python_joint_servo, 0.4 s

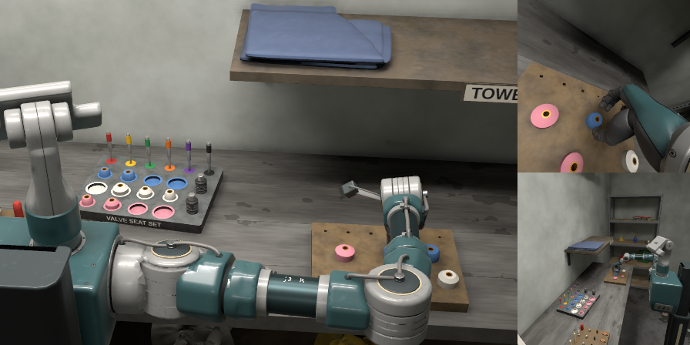R joints 76 102 -81 97 81 -48 19, 439 -570 68, 3 -1 -100, 95 -31 3, 42, tips 15 19 124, 24 76 126, 6 76 126, -10 40 66, -22 39 59. Torso joints 594. Base. Camera -797 -336 1058, 83 3 -56, 5 -100 2
arm.servo_j([1.325, 1.776, -1.411, 1.699, 1.405, -0.830, 0.328])
arm.gripper.move(0.042)
arm.move_thumb(0.015, 0.019, 0.124)
arm.move_index(0.024, 0.076, 0.126)
arm.move_middle(0.006, 0.076, 0.126)
arm.move_ring(-0.010, 0.040, 0.066)
arm.move_little(-0.022, 0.039, 0.059)
torso.move(0.594)
base.move(0.000, 0.000, 0.000)

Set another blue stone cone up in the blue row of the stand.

arm.servo_j([1.293, 1.769, -1.452, 1.694, 1.385, -0.759, 0.350])
arm.move_thumb(0.015, 0.018, 0.125)
arm.move_index(0.024, 0.075, 0.126)
arm.move_little(-0.021, 0.039, 0.060)
